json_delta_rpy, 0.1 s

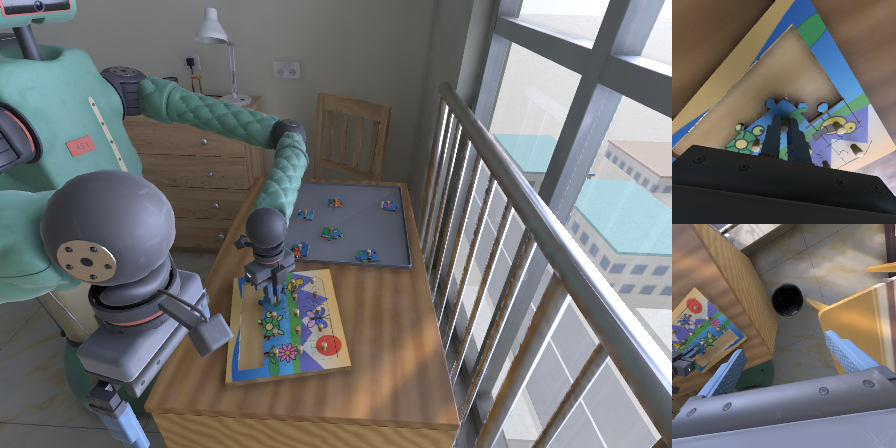R 828 -595 325, 0 0 -100, 0 -100 0, 110. L 744 -182 32, 0 0 -100, 49 87 0, 10. Base. Camera 1053 -779 702, -21 80 -56, 96 26 2

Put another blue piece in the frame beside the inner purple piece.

{"left": {"position": {"x": 0.0, "y": 0.1, "z": -0.5}, "grip": 0.00}}
